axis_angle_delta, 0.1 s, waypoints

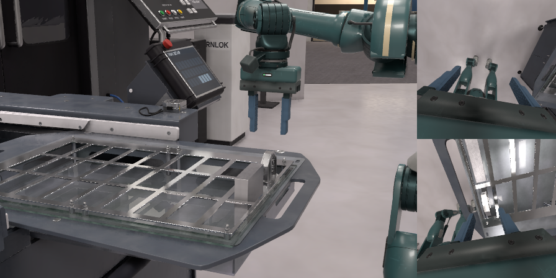R 315 -414 162, 1 -1 -100, 1 -100 1, 52. L 352 -4 267, 0 0 -100, 0 -100 0, 110. Camera 1326 -136 411, -90 -36 -25, -37 93 0

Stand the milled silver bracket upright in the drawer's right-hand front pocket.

right position: 2.7 0.2 3.1; rotation: 0.06 0.56 -0.83 0.8
left position: 0.0 0.0 0.0
